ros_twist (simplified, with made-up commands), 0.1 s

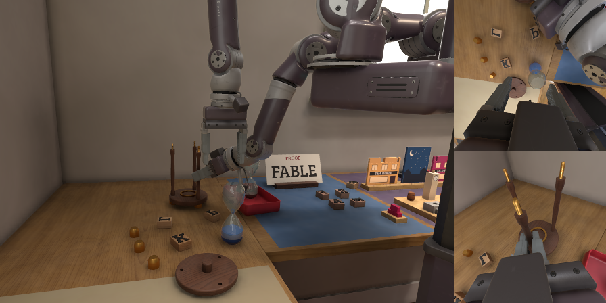R 475 249 106, 79 36 -50, 42 -91 0, 12. L 277 304 209, 0 -1 -100, -43 -90 0, 74. Base. Camera -255 704 365, 77 -60 -21, -61 -79 3

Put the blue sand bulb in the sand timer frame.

right_twist: {linear: {x: 0.000, y: 0.000, z: 0.000}, angular: {x: 0.00, y: 0.00, z: 0.00}}
right_gripper: {position: 0.000}
left_twist: {linear: {x: -0.055, y: -0.041, z: -0.070}, angular: {x: 0.00, y: 0.00, z: 0.00}}
left_gripper: {position: 0.074}
cmd_vel: {linear: {x: 0.000, y: 0.000}, angular: {z: 0.00}}
